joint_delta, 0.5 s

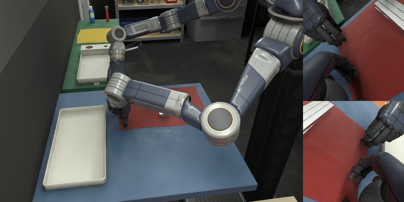R joints 38 62 -80 68 94 -70 -67, 523 -117 15, 1 1 -100, 4 100 1, 37, tips 15 21 124, 23 73 126, 6 73 125, -10 40 66, -21 39 60. L joints 30 58 -74 68 86 -70 -60, 523 60 14, 1 -1 -100, -4 100 -1, 39, tips 15 -19 124, 24 -73 125, 6 -72 125, -10 -40 66, -21 -39 59. Torso joints 607. Base. Camera 518 852 630, -10 -82 -56, -99 12 0

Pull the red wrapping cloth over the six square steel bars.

R495501486502504513506488t500504500i500491499m500493500r500501500l501500500 L493497498502495505509487t500495500i500507500m500508500r500500500l500500501
